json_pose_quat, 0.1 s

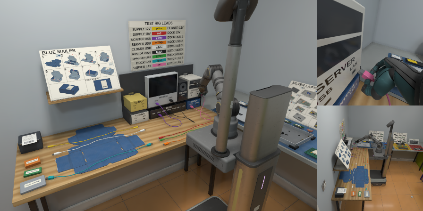R 611 -321 122, 57 0 -82, -1 -100 0, 5, tips 15 26 90, 15 49 92, 6 38 53. Base. Camera -619 847 753, 79 -47 -40, -52 -86 -1
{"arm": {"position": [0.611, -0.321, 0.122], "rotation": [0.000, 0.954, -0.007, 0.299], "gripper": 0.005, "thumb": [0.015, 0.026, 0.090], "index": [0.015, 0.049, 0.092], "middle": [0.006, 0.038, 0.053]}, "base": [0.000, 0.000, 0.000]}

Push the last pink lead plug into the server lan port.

{"arm": {"position": [0.611, -0.321, 0.118], "rotation": [0.006, 0.960, 0.009, 0.279], "gripper": 0.000, "thumb": [0.016, 0.036, 0.086], "index": [0.017, 0.039, 0.085]}}
